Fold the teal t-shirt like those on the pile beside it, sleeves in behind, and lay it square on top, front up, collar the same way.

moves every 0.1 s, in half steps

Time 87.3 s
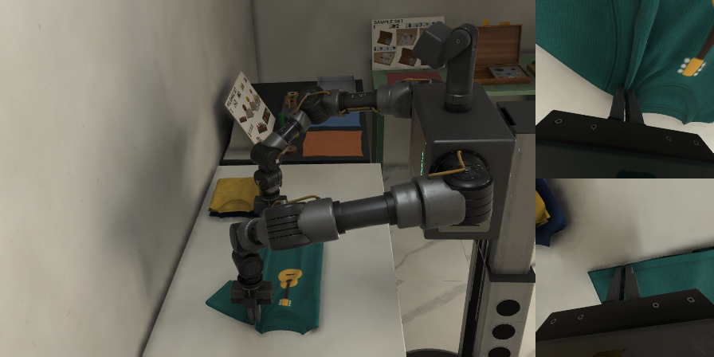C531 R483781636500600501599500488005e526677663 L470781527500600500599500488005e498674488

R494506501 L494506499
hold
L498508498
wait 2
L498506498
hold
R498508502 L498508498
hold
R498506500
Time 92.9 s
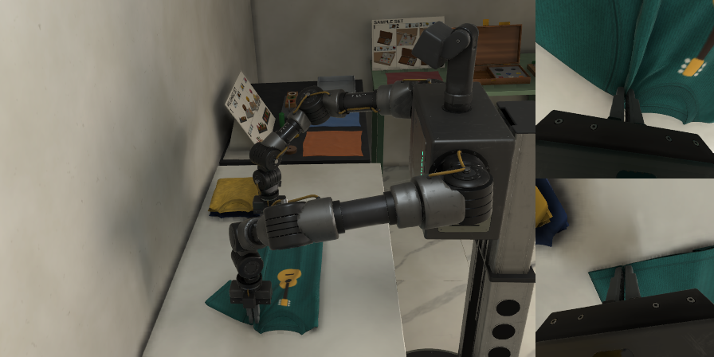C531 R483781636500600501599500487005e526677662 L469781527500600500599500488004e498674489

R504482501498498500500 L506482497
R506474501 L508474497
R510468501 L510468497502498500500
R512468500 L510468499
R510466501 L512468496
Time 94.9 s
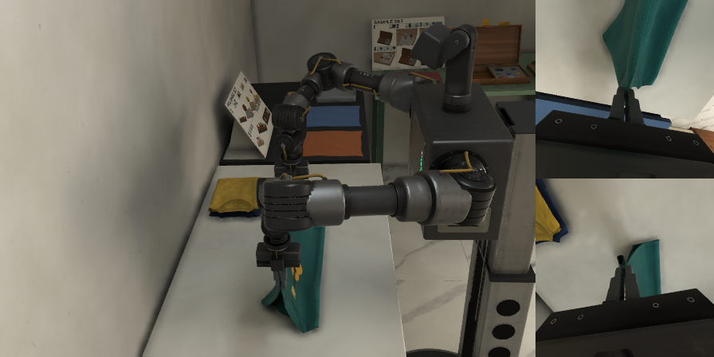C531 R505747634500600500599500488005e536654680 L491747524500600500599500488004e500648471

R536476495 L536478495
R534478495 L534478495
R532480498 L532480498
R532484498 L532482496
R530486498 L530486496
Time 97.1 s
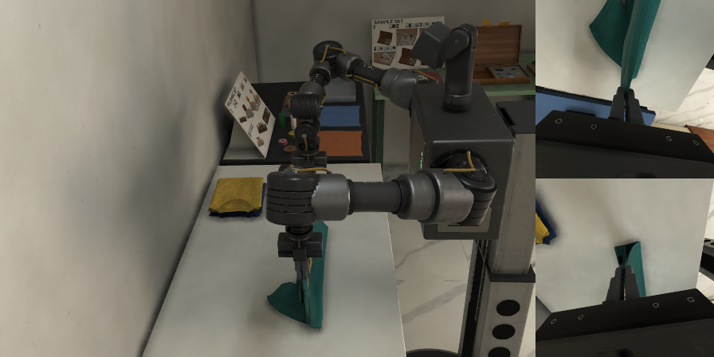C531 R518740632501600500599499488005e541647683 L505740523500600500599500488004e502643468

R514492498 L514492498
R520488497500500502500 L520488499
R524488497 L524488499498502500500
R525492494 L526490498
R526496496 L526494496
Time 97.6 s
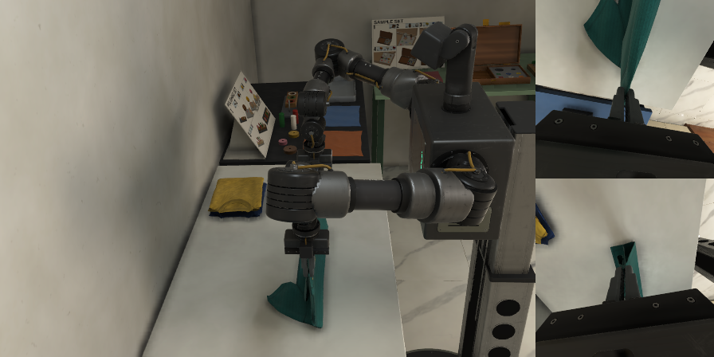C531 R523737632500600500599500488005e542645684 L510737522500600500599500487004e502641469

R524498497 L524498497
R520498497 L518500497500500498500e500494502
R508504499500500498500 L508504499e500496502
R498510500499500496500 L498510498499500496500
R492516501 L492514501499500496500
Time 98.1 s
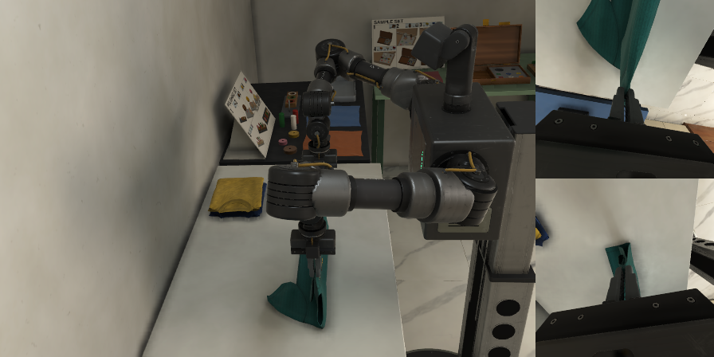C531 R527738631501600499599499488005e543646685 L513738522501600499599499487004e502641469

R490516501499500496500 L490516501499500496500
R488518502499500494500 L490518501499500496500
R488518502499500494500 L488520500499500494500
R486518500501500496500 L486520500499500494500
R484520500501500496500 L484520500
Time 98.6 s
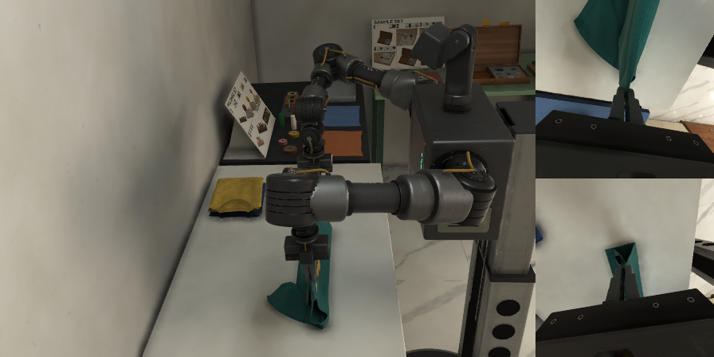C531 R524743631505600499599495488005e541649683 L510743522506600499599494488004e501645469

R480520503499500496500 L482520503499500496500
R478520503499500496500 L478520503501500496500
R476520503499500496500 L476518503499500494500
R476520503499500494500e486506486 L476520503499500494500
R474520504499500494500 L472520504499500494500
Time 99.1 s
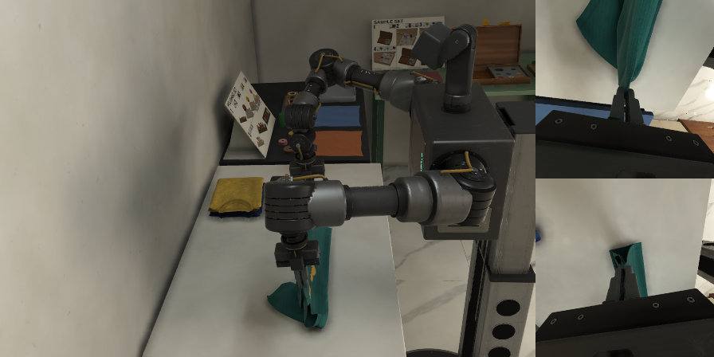C531 R518748632509600499599490488005e538653681 L505748523510599498599490488004e500649471

R470520502499500494500 L470522502
R470520502499500494500 L470522502499500496500
R468520504499500494500 L470522502499500494500
R470522504499500494500 L468520504499500494500
R468524504499500494500 L468522504499500494500
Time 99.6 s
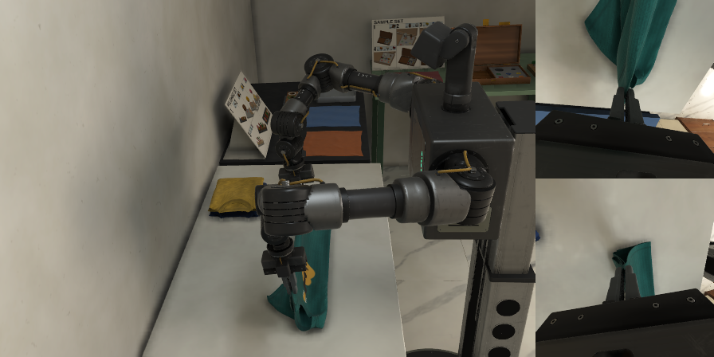C531 R510753633515599498598485488005e534656676 L497753524515599498598485488004e499653474

R468524502499500494500 L470524504499500494500
R468524504501500494500 L470524502499500494500
R470524502501500496500 L470524502499500494500
R470524502499500496500 L470526502499500494500
R472526504499500494500 L472526504499500494500
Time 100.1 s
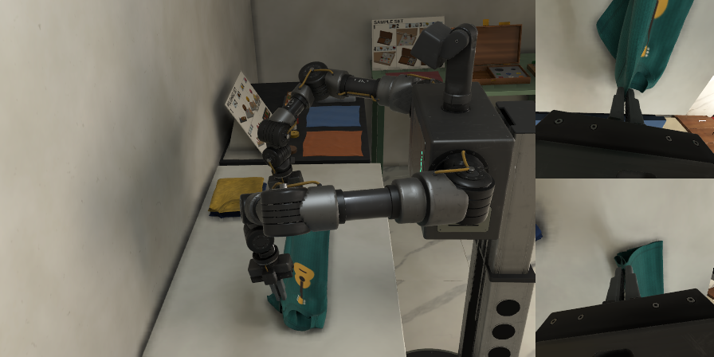C531 R503759634520598498597480489005e529660670 L489759525521598497597479488004e498658480

R472526504499500494500 L472526504499500494500
R472526504499500494500 L472526504499500494500
R474526502499500494500 L472526502499500494500
R474526502499500494500 L474526502499500494500
R474526502499500494500 L476526503499500494500
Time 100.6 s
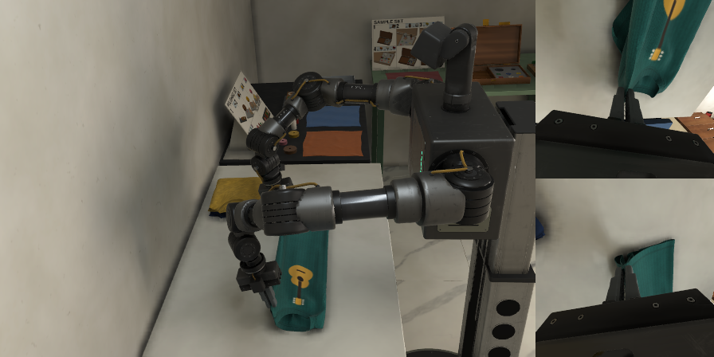C531 R496766635526597496596474489005e524666661 L482766525526596496596473488004e498664488

R476524503 L476524503499500494500
R476522503501500496500 L476524503
R478524503501500496500 L476522501499500496500
R478522501499500496500 L480522503e505536536
R480520503499500496500 L482522501499500496500
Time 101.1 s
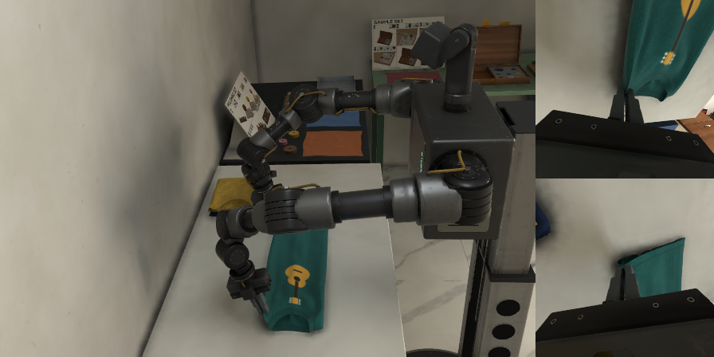C531 R490772635530595496595470489005e520672651 L477772526530595496594469488004e499671498

R482520503 L484522500
R484520502 L482520503
R486518502 L484518502
R486516502 L486516502
R486514502500500500500 L488514502500500500500
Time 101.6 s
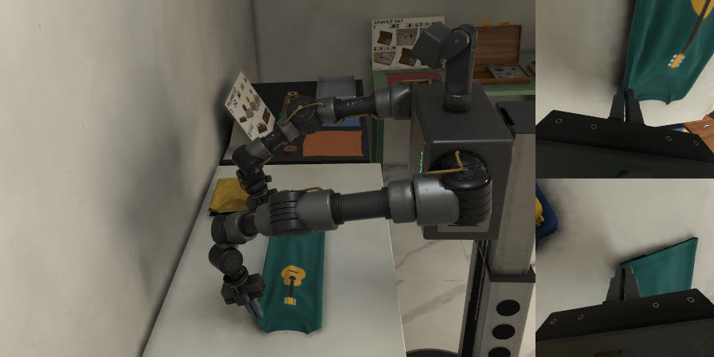C531 R486777636531595496594469489005e517678642 L472777527532595496594468488004e501678507

R488514502 L488514500500500498500
R490512501500500498500 L488512502
R492506501
L498502500
R500500500
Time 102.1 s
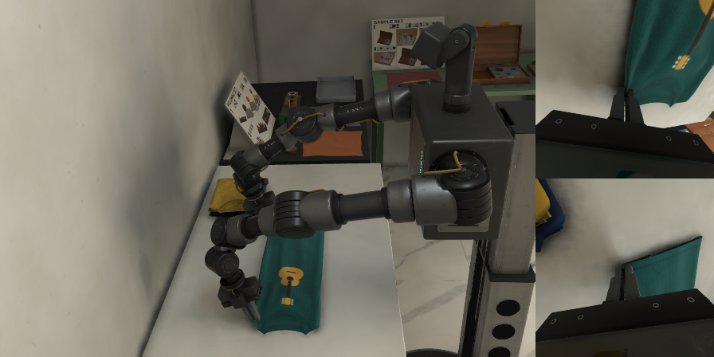C531 R483779636532595496594467489005e517682635 L470779527533594496594467488004e503683512

hold
hold
hold
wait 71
R500500500500502502509 L498500500500500502509
R500498500503502504521 L496498501501500504521
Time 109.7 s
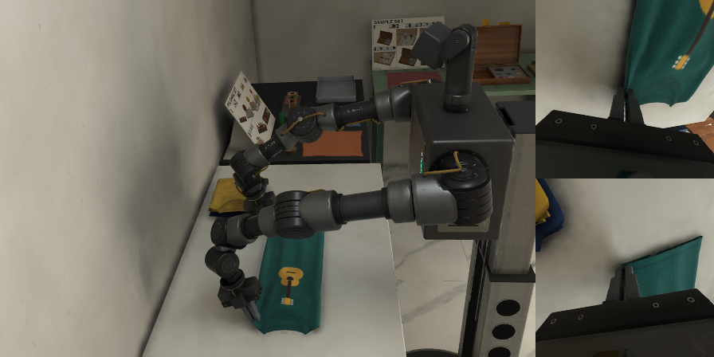C531 R483779636532595496594468489006e517682636 L470779527532595496594468488006e503683512

R498496502503500506500 L496494501501500506500
R494494501501500508518 L494492501501500508518
R492492501501500508500 L492492499501500508500
R490488499501500508510 L492492499501500508510
R488486502501500508500 L490486501501500508500
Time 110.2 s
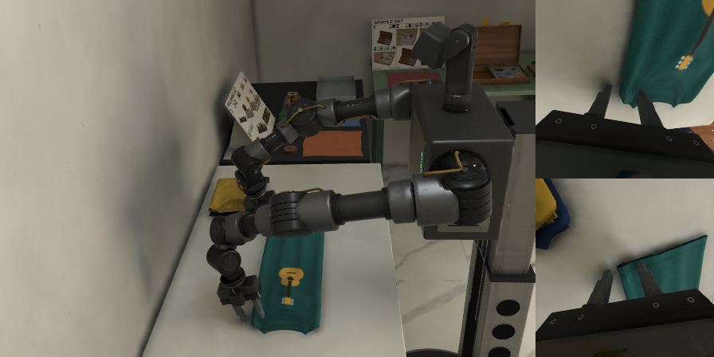C531 R482778636526596497596474488048e518678642 L469778527526596496596474488048e501679507

R488482502499500510506 L488480502501498508506
R492474501499500510500 L490474501501498510500
R494468501501500510500 L494470501501500510500
R496478499 L498476500
R500492498500500502500 L500490500
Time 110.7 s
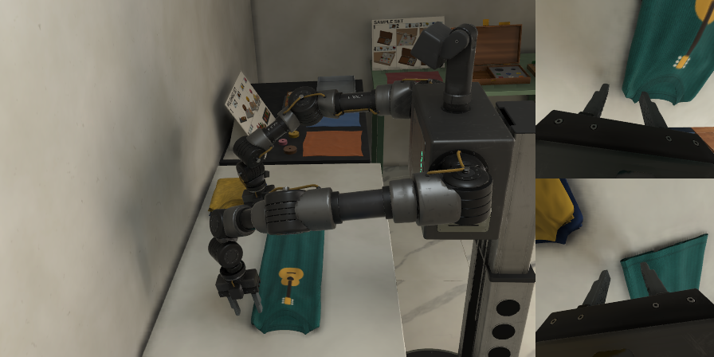C531 R480772637519598498597481488054e519672649 L466772528519598498597481488054e499672499

hold
hold
hold
hold
hold
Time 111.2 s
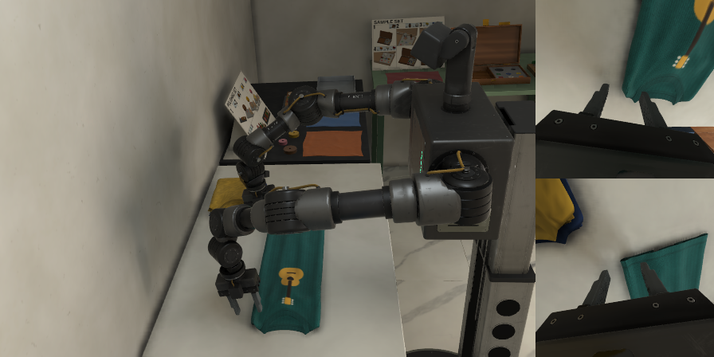C531 R480772637519598498597481488054e519672650 L466772528519598498597481488054e499672500

L502502498
R502500500
hold
hold
L502498500
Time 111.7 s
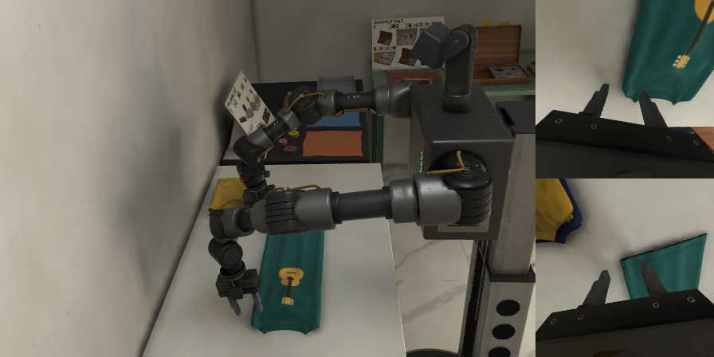C531 R480772637519598498597481488054e519672650 L467772527519598498597481488054e499672499

hold
R502496498500498502500 L500494502500498502500
R505488495501492504500 L501488508501492504500
R511480492499488506500 L504480514501488506500
R517476492499484508500 L504476516501484506500
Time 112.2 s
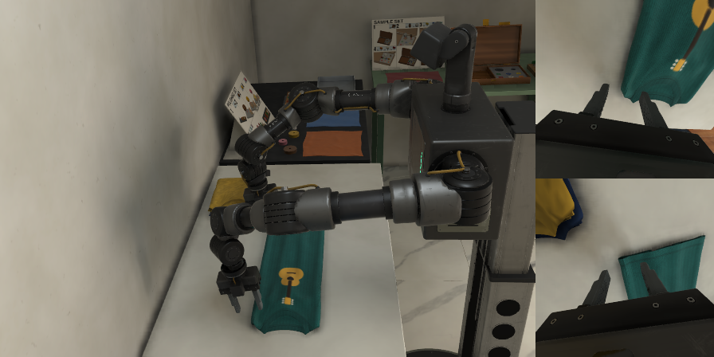C531 R481770636517599499598483492054e520670653 L467770529517599499598483493054e498670497

R519476489499482510500e513466537 L505474520501482508500
R520478487499482510500 L505476522499482508500
R522482483499480510500 L505482522499480508500
R524488481501478510500 L505490523501476506500
R525494476503474508500 L506496527501474506500
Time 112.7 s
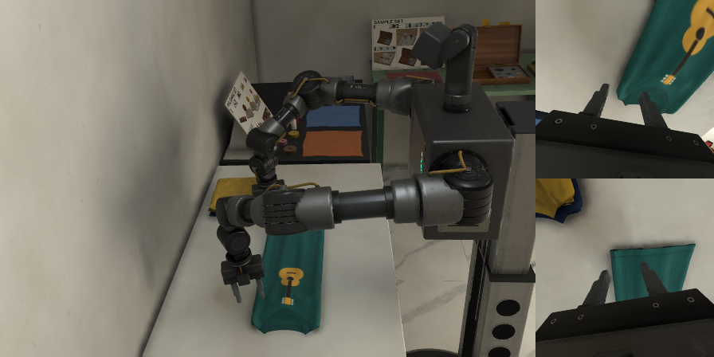C531 R486765632508600501599492509054e523663661 L468765534511599501599489510054e498667493

R529498474503472506500 L508500527501472504500
R532500471505472505500 L508500527501472504500
R534500469505470505500 L506500529501470504500
R535500463505468505500 L506500531501468504500
R537500460505468505500 L507500533501468504500
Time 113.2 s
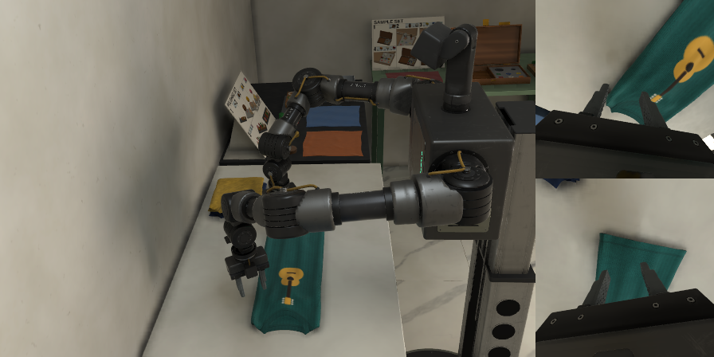C531 R494765624501600506594497534054e523661660 L470765541506600504594493535054e498669494

R539500458505468507500 L507500533499468504500
R538500454505466507500 L507500533499466506500
R538500452505464507500e485492466 L509500533501466506500
R539500450505464505500 L509498535501466506500e504516512
R537498446505466505500 L507498535501466504500
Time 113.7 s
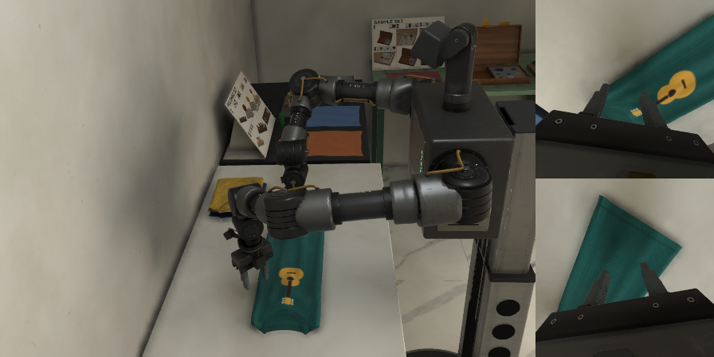C531 R503765614493599509582500558054e520660654 L472765549501600504581496558054e499672498

R535500447507466505500 L507502535501466504500
R531500447505466507500 L505500538501466504500
R529502447505466507500 L508500539501466504500
R525500448505468505500 L510498539501466504500
R521498449505468505500 L509500537499468504500
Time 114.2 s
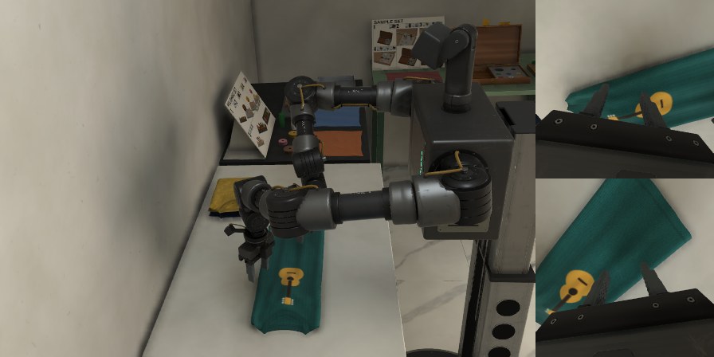C531 R511765600484598511559500581054e516661640 L474765559496600504558499581054e500675505

R517500449505468505500e485502439 L507502537501470504500
R515506449503470504500e490502443 L508506539500470502500
R509512452500472502500 L505512538500470502500
R508516454500472500500 L508518539500472500500
R508520456500474500500 L507522537500474500500
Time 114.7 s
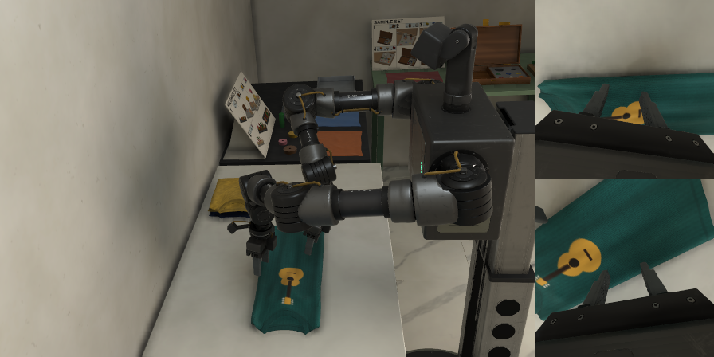C531 R514767587479597508536500593054e513662627 L475767569493600503535500594054e503679515

R508524456500476500500 L507524537500478500500
R507526461500478500500 L507526533500480500500
R503524463500480500500 L504524532500480500500
R503522467500480500500 L504522528500482502500
R502518469500482500500 L506520525500484502500
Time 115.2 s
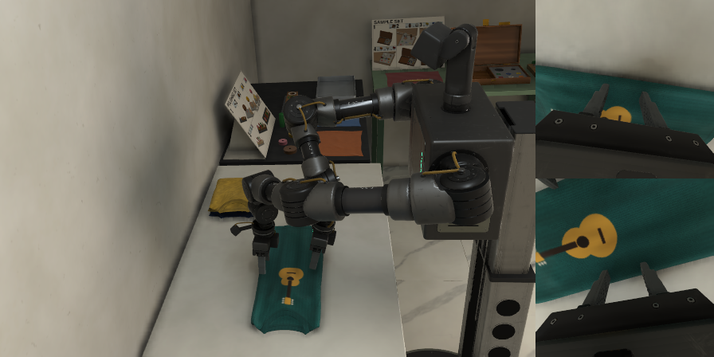C531 R515773577478597504518500598054e513668620 L477773577493600501517500598054e508683526

R501514480500488500500 L504514518500488500500
R500506488 L501506510500494500500
hold
hold
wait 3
R498500502 L498500500
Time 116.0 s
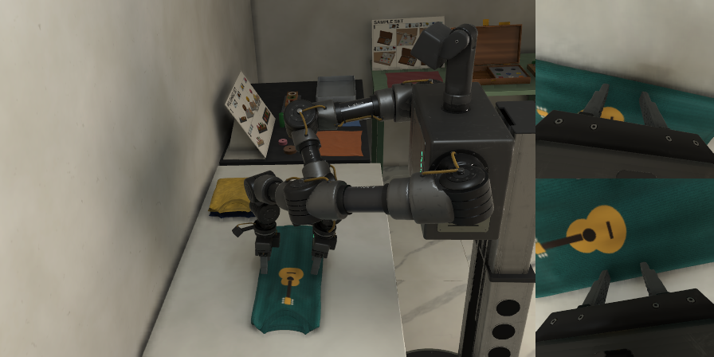C531 R516775575478597503512500599054e513670618 L477775580493600501512500599054e510685530

hold
L498500500
hold
hold
hold
R500506500 L502506500
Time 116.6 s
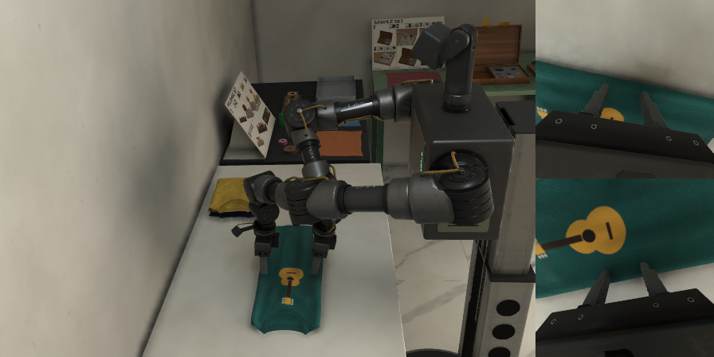C531 R515775575478597503512500599054e513670618 L477775580493600501512500599054e511685530

R500516500498500500500 L502516500
R500524500 L502524500
R500524500 L500524500
R500520498 L500520502
R500514498 L500516500
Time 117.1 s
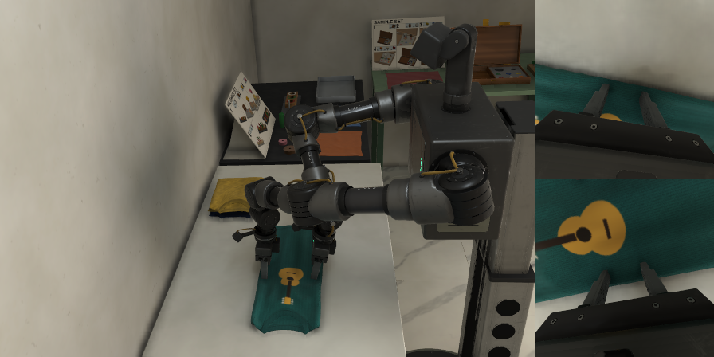C531 R515780575477597502513500599054e514674619 L477780580493600501512500599054e512688532

R500512500 L500512500
R498510500 L500510500
R498508500
R500506500500500498500 L500508500
hold
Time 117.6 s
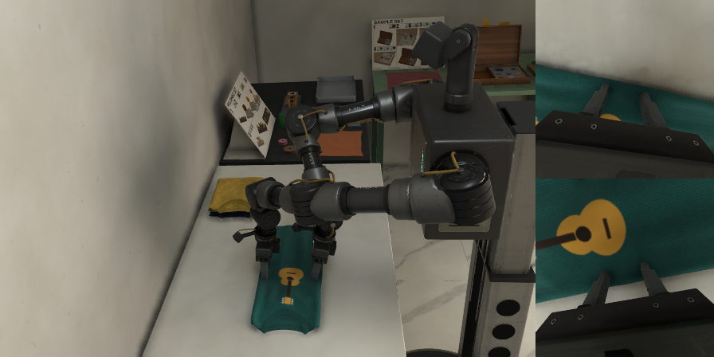C531 R515780575478597503512500599054e514675619 L477781580493600501512500599054e513688533

L500506500
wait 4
R500506500500500500491 L500506500500500498491
hold
hold
L500506498
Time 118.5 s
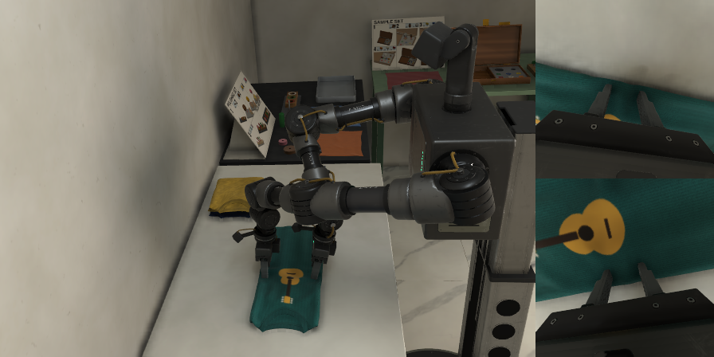C531 R515780575477597503512500599047e514675618 L477781580493600501512500599045e513688534

hold
L500508498
R500506502500500498494 L500508498500500500494
L500506498
hold
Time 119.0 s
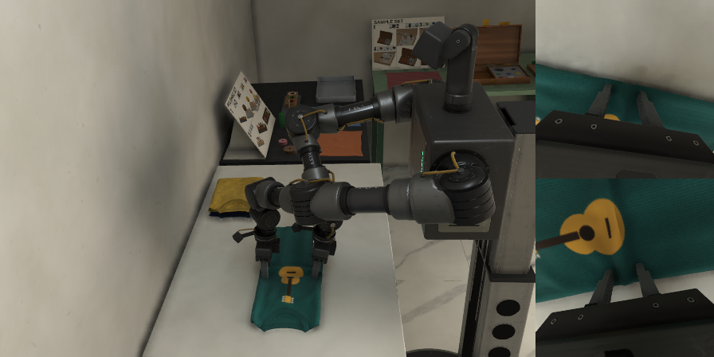C531 R515780575478597502512500599040e514675619 L477781580493600501512500599045e513688533

hold
hold
hold
R498506500500500500492 L500508500500500500492
hold
L500506500
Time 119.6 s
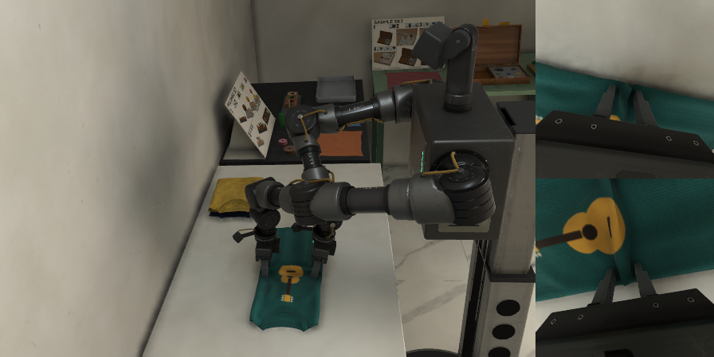C531 R515780575478597502512500599032e514675619 L477781580493600501512500599032e513688533

R500506502
R500506502500500500493 L500506498500500500493
hold
L500508498
hold
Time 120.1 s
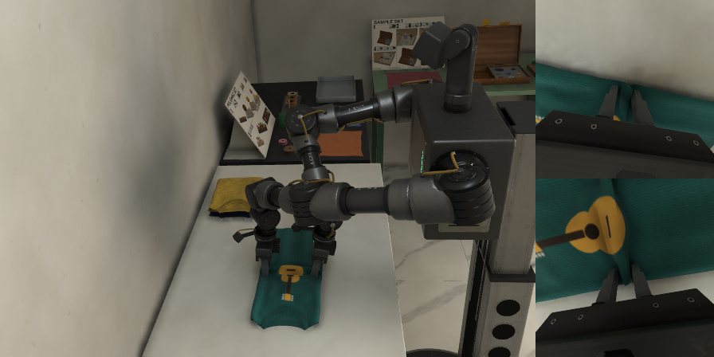C531 R515780575477597502512500599026e514675619 L477781580493600501512500599026e513688533

R500506500500500500492 L500506498500500498492
hold
hold
hold
R500508502500500498493 L500508500498500500492
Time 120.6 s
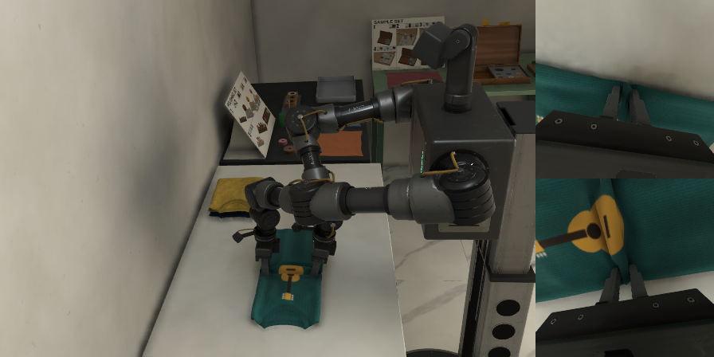C531 R515780575477597502512500599018e514675619 L477781580493600501512500599019e513688533

hold
R500506502 L500506500500500500500
hold
R500506500500500500494 L498508500500500500494
R500508500500500500494 L500508500500500500494
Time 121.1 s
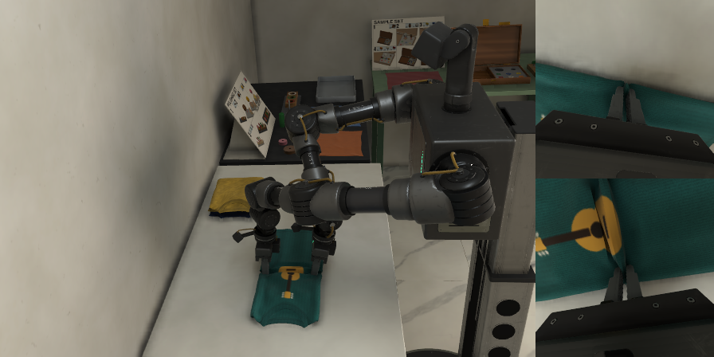C531 R515780575478597502512501599008e514675619 L477781580493600501512500599007e513688533

L500506500
R500506502
hold
hold
L500508500
hold
L500506500
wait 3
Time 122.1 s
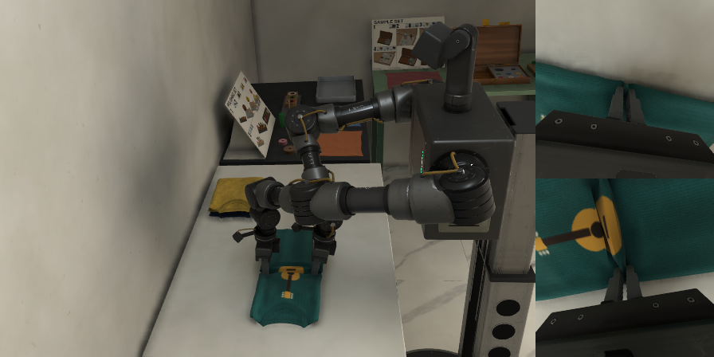C531 R515780575477597502512501599008e514675619 L477781580493600501512500599007e513688533

hold
hold
L500508500
hold
hold
R500508500 L500506500
hold
hold
R500506502
L500508500
hold
L500506500
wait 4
L500508500
R500508500
hold
R500506502 L500506500
hold
hold
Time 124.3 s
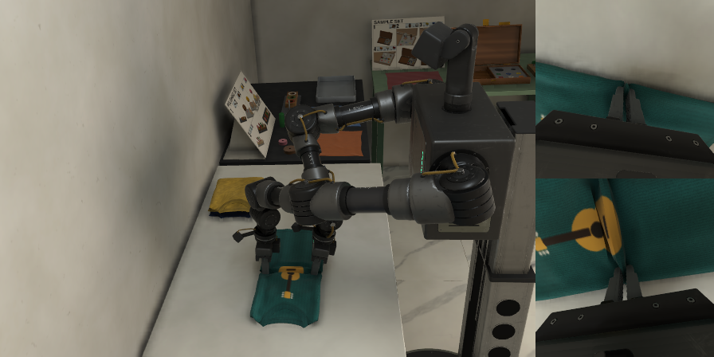C531 R515780575478597502512501599008e514675619 L477781580493600501512500599007e513688533

L500508500
hold
L500506500
hold
hold
R500508500
hold
R500506502
L500508500
hold
hold
L500506500
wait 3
L500508500
hold
hold
R500508500 L500506500
hold
hold
R500500502 L500498500
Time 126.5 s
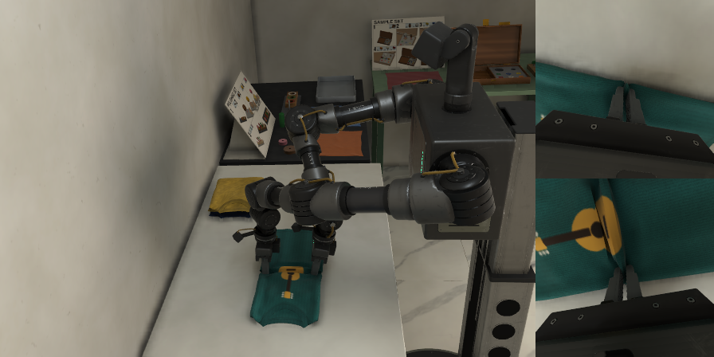C531 R515780575477597502512501599008e514675619 L477781580493600501512500599007e513688533

R500490502 L500490500
R498482500 L498482498
R500474500 L500476498
R502470500 L500470500
R502468500 L500466500
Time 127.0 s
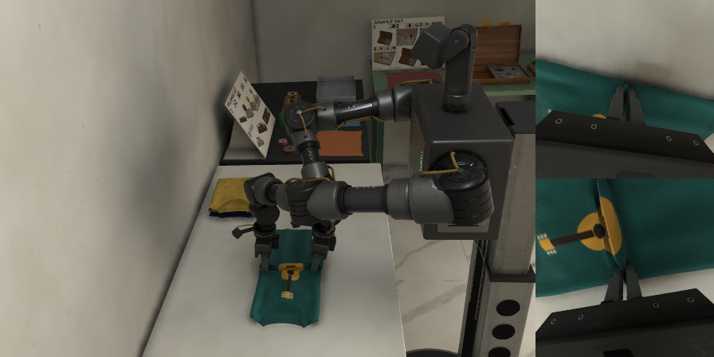C531 R515776575478597502512501599008e513671620 L477776580493600501512500599007e511685531

R500466500 L500464500
R498464500 L500464500
R500460498 L500460500
R500458500 L500458500
R500456500502500500500 L500456500
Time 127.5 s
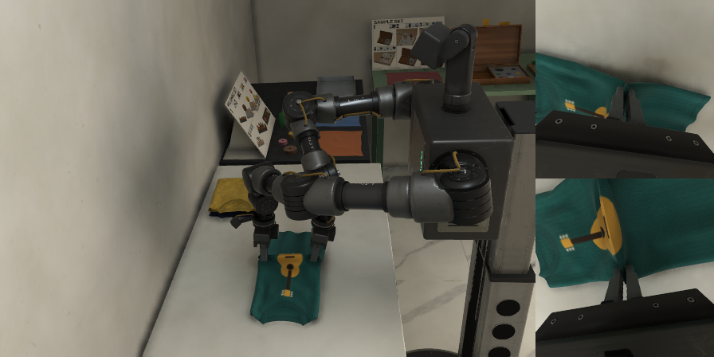C531 R515767575478597502512501599008e513664620 L477767580493600501512500599007e508679528

R500456500 L500456500e491460491
R500454500 L502454498e489454491
R500452500 L500452498e491450495
R500450500 L500450500e494450497
R500450500 L500448500e494446499
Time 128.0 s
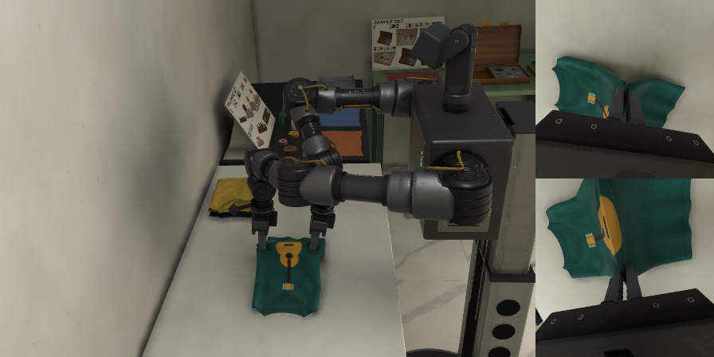C531 R515754575478597503512500599008e513653620 L477754580493600501512500599007e506668527

R500450500 L502450500e495446497
R500448500 L500448500e497448496
R502448500 L500448500e499446496
R502448500 L500448500e502450498
R500448500 L500448500e504448499
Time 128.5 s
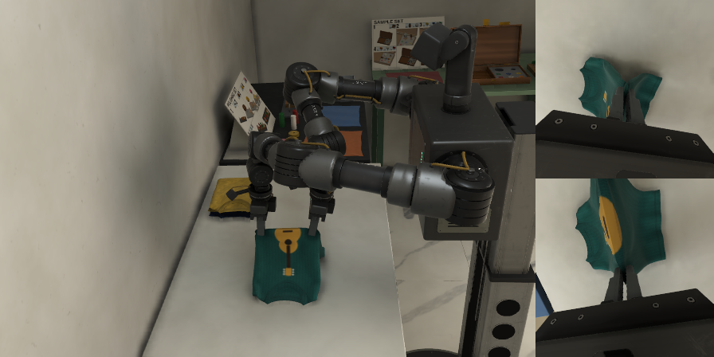C531 R515741575478597503512500599008e515642622 L477741579493600501512500599007e506655526

R500448500 L502450500e506448501
R500450500 L500450500e508450501
R500452500 L500450500e508454501
R500452500 L500452500e510452501
R500454500 L500452500
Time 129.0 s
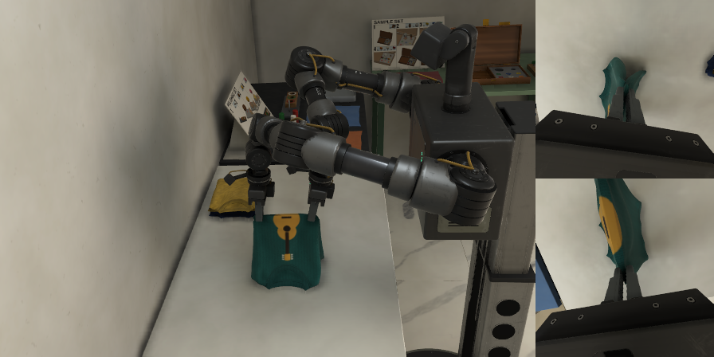C531 R515728575478597503512500599008e518631624 L477729580493600501512500599007e507642526

R500456498 L500456500
R500456500e517460504 L500456500
R500460500 L500460500
R500462500 L500462498
R500464500 L502464500e512466502
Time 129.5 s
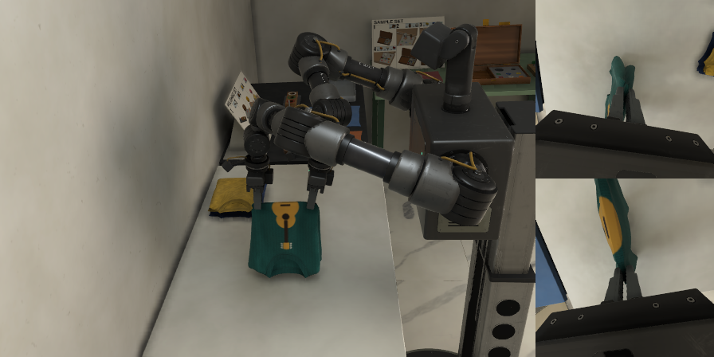C531 R515719575478597503512500599008e522622626 L477719579493600501512500599007e509635525

R500466500e518462501 L500466500e513466504
R500470500e522456497 L500468500e511472505
R502472500e522460497 L502472500
R502476498e516472502 L500476500
R500478500 L500478500
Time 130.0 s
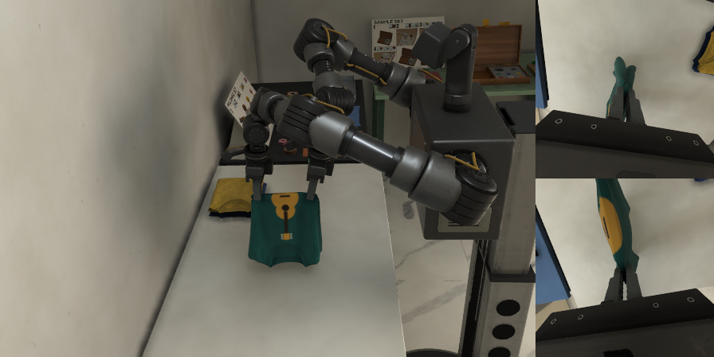C531 R515710575478597503512500599008e526613626 L477711579493600501512500599007e512628526

hold
L500496500
R500500500
hold
hold
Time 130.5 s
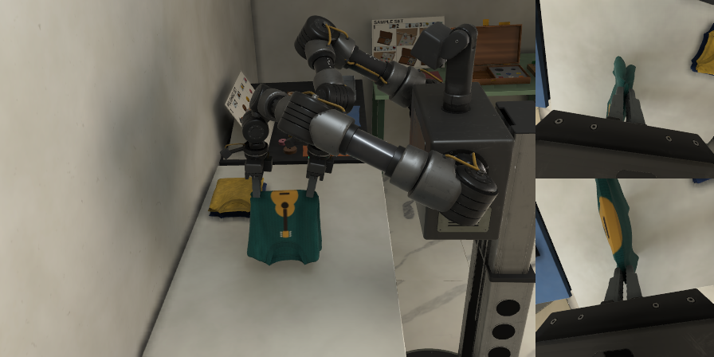C531 R515709575478598503512500599008e527612626 L477709579493600501512500599007e512627526

hold
hold
hold
hold
hold
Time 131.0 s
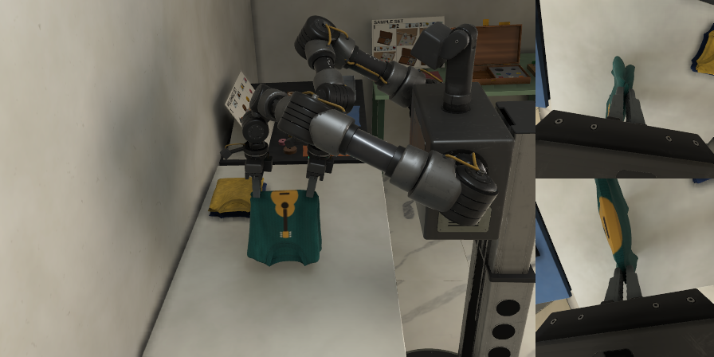C531 R515709575478598503512500599008e527612626 L477709580493600501512500599007e512628526

hold
hold
hold
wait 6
B500500492
B500500475
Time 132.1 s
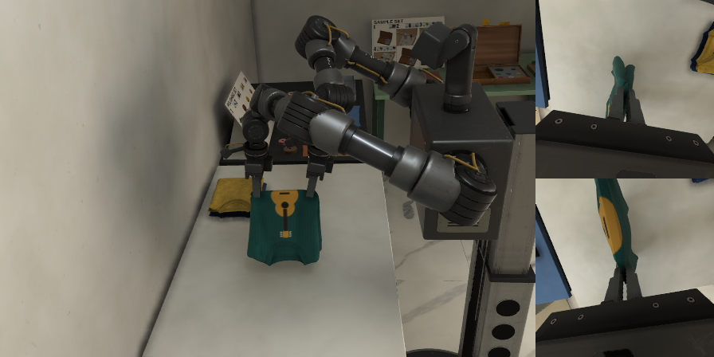C531 R515709576478598503514500599008e528612627 L477709581493600501514500599007e512628526

B500500457
L503500508 B500500446
R503498508 B500500446
B500500457
B500500476
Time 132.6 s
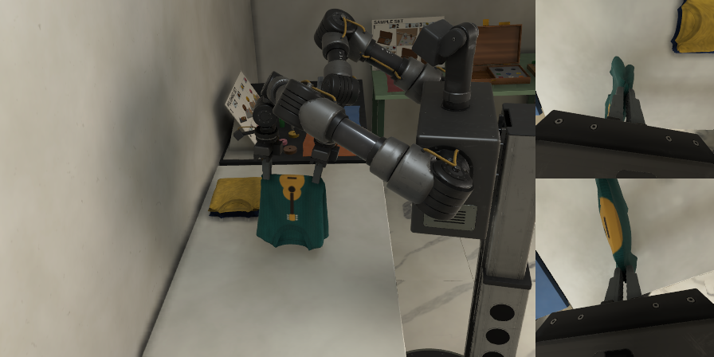C531 R521709594479597506530500595008e542612641 L485709606493600502530500595006e510628545

R499500492 B500500493
R497500490 L497498490 B500500500
B500500498
B500500496
L503500504 B500500493
